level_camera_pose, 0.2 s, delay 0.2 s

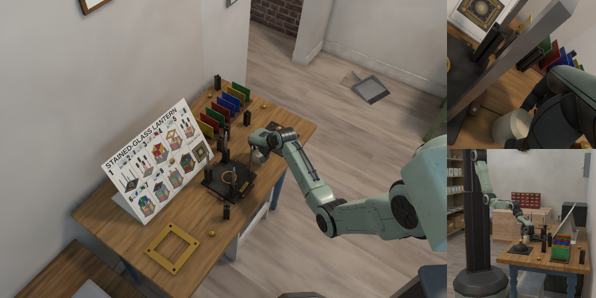R 158 1236 935, 11 99 9, -62 0 78, 26, tips 20 24 148, 20 87 150, 8 53 79, -13 49 71. Base. Camera 1285, 0 79 61, 100 -1 0
R539809484511599509438500578026t500500500i500500500m500500500r500500500 B500500500

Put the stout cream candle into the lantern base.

R539800483511599509437500577012t500516497i502485497m500500497r500501498
